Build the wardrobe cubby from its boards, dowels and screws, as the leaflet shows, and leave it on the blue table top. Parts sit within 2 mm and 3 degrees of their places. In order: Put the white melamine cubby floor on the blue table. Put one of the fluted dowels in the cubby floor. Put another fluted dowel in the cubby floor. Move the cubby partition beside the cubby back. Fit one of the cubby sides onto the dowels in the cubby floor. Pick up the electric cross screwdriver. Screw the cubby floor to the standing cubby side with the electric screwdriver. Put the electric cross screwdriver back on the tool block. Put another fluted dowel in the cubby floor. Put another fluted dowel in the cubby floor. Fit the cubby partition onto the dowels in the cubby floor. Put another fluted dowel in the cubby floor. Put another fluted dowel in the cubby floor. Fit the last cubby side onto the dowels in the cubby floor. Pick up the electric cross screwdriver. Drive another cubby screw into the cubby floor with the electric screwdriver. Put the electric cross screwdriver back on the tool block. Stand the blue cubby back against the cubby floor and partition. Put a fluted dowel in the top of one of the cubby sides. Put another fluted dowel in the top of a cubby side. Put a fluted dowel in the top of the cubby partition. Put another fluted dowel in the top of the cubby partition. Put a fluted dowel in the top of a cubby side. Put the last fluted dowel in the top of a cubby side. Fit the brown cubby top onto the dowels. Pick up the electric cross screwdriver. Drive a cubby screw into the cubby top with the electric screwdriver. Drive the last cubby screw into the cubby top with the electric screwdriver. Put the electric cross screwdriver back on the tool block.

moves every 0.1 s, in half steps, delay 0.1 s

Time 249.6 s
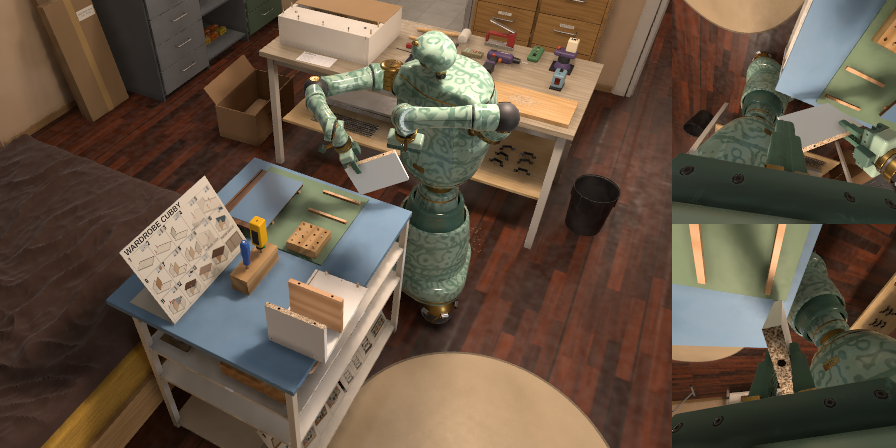C544 R522846685540591513487492599016e479798747 L557806644508595530404499528000e625749625

R520484490478448505500
R522484490478448505500
R524484491480448506500
R522486490482448505500
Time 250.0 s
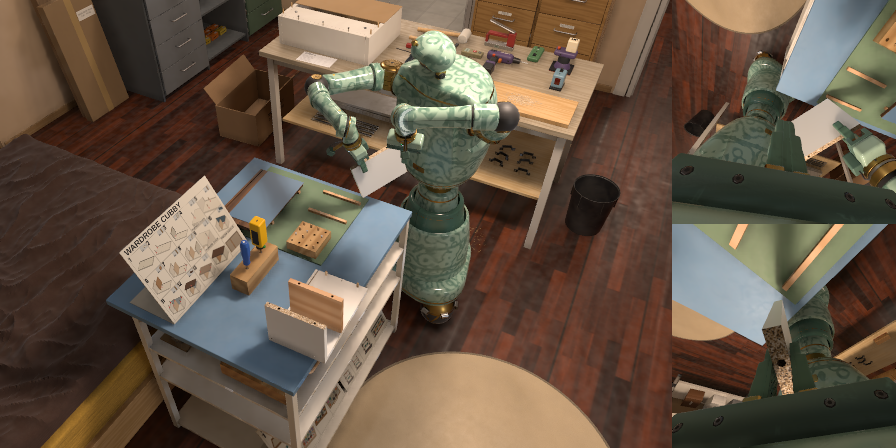C544 R526844683531594512453505588016e481794744 L557806644508595530404500528000e624749625

R522484490483446503500
R522484490483446503500
R521484492485446504500
R521484492485446504500
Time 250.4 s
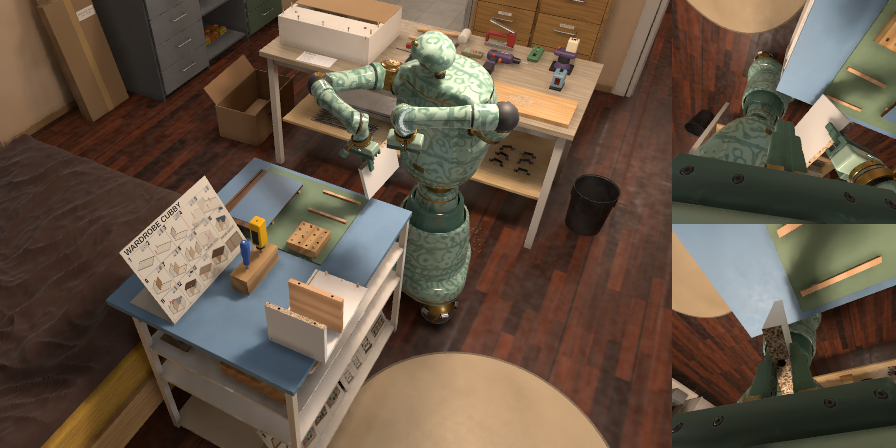C544 R531841681522597510420512559016e483789739 L557806644508595530404500528000e624749625

R522486490486444502500
R520486490488444503500
R521484492489444504500
R521484492489444504500
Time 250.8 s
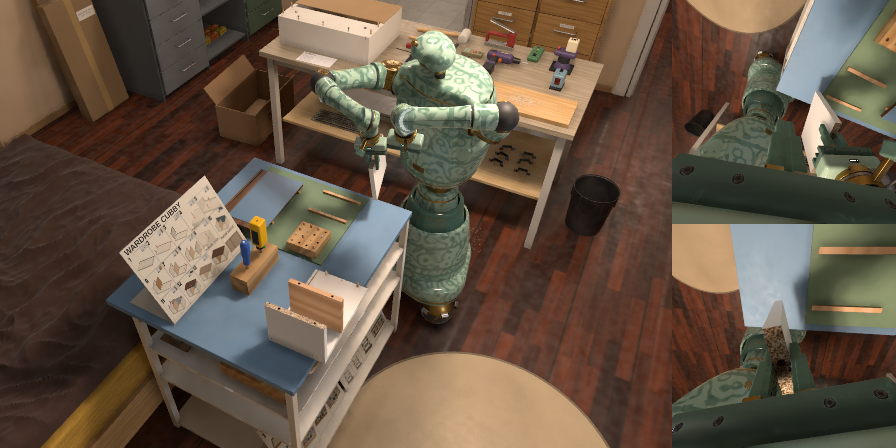C544 R535838678514599506403513518016e486784735 L557806644508595530404500528000e624749625

R521486492492444503500
R521484492492444503500
R521484492492444503500
R521486492492444503500
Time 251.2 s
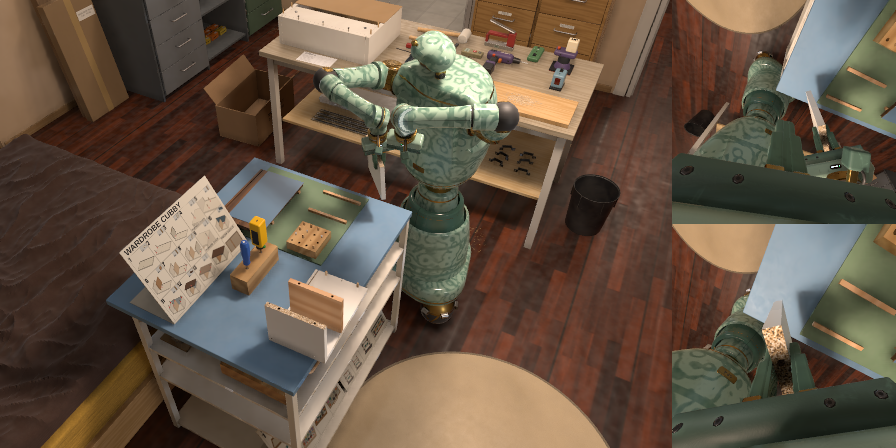C544 R540836676509600504404509473016e490780731 L557806644508595530404500528000e624749625

R521486492494444504500
R519486491496444505500
R519486491496444503500
R521486492496442503500
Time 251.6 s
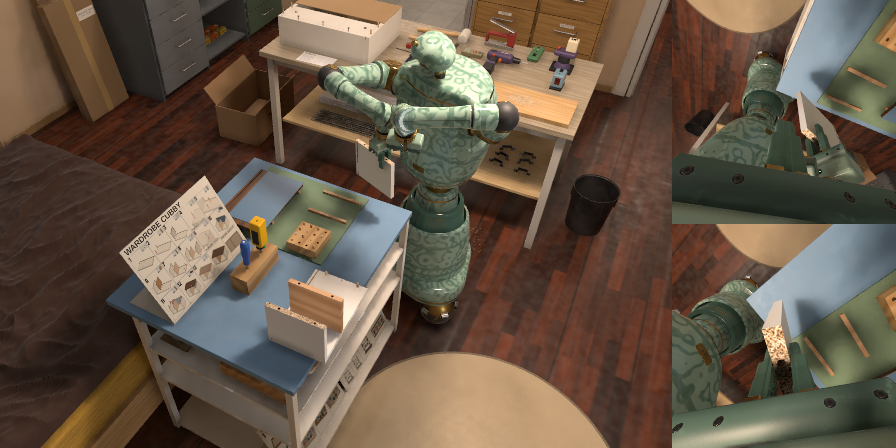C544 R544833674505600501425504434016e493775728 L557806644508595530404500528000e624749625

R520484494496442503500
R520486494496444503500
R520486494496444503500
R519486493496442503500
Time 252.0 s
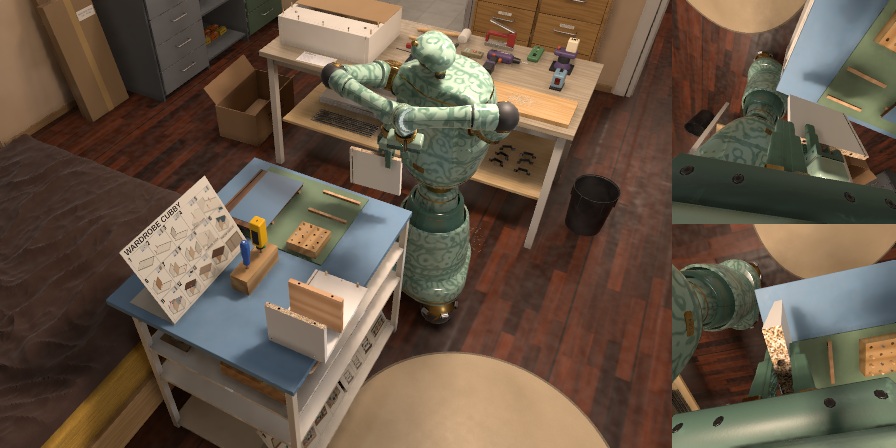C544 R548831672503600499461500408016e497772725 L557806644508595530404500528000e624749625

R519486493498442504500
R520486494497442505500
R521486492497442505500
R519488493498444504500
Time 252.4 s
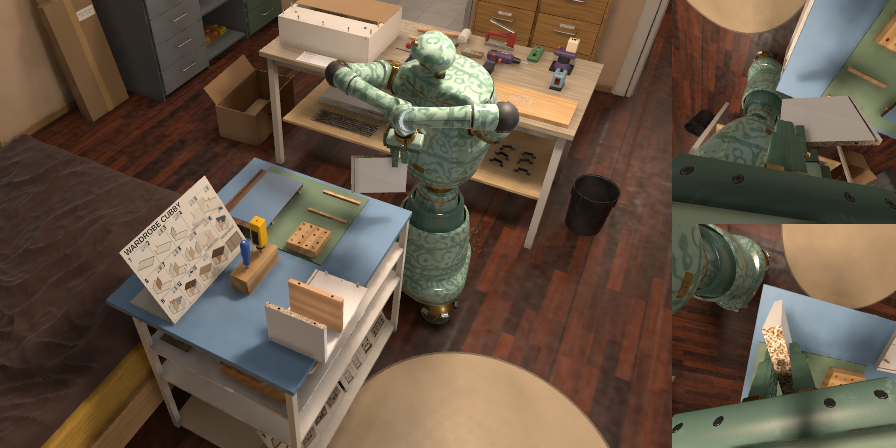C544 R553828671501600497506497400016e501769723 L557806644508595530404500528000e624749625

R519486493498444504500
R520486494498442504500
R520486494500442504500
R519486493500442504500
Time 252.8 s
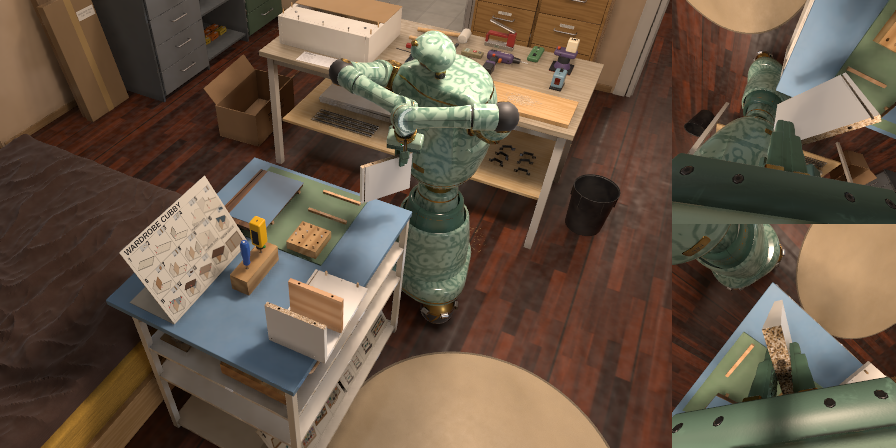C544 R557826669501600496549496413016e504766721 L557806644508595530404500528000e624749625

R518488495498444504500
R518488495498444504500
R519486493498442504500
R519486493501442503500
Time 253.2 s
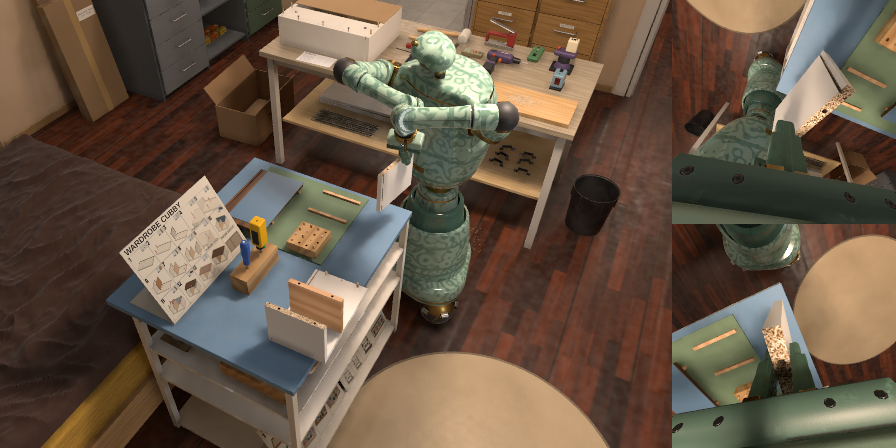C544 R561824667501600496582497443016e508764719 L557806644508595530404500528000e624749625

R518488495501446503500
R510492498499468502500
R502496501497490501500
hold
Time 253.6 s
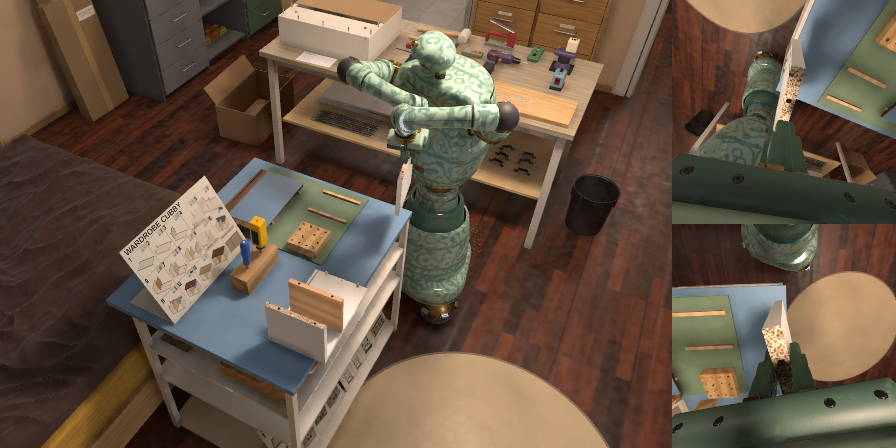C544 R564822666501600497596498472016e511762718 L557806644508595530404500528000e624749625

hold
hold
B499503497
B497509491
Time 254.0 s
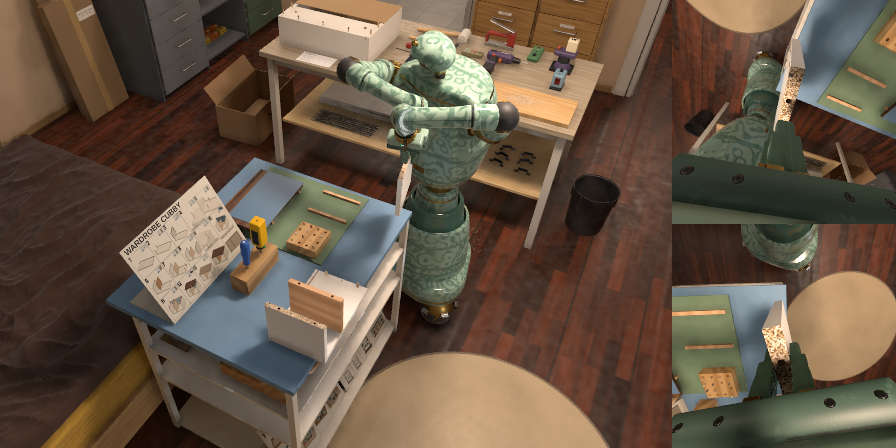C544 R564822666501600497596498472016e511762718 L557806644508595530404500528000e624749625

B494516485
B492522479
B490527474
B488532469
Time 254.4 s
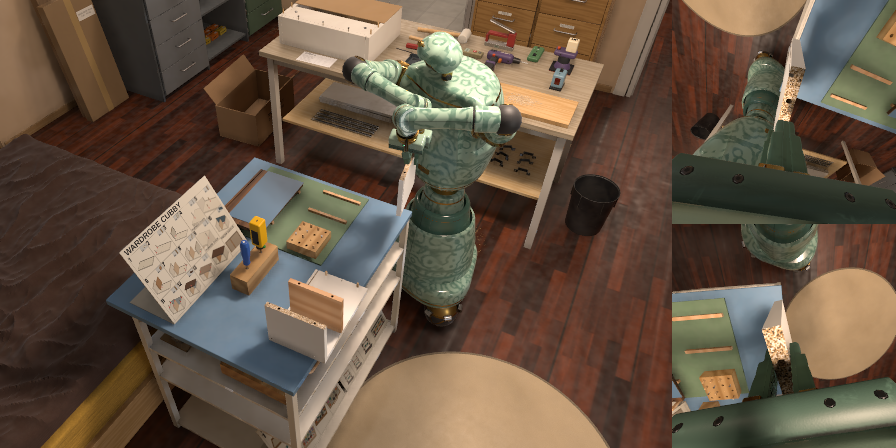C544 R567822665501600496594498467016e516762719 L559806643510595529406500533000e625749621

B487537464
B486541461
B485543459
B484544458
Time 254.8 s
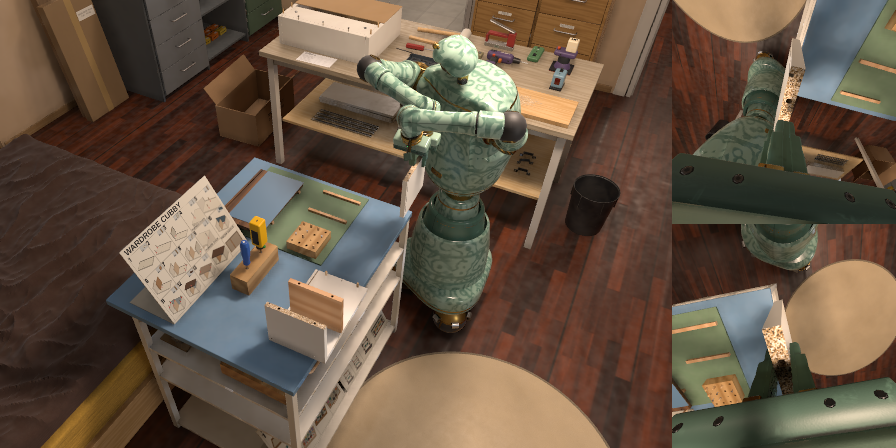C544 R575822661500600496589498455016e533762721 L564806640514595528411500545000e627749609

B484545457
B485544458
B485543460
B486540462
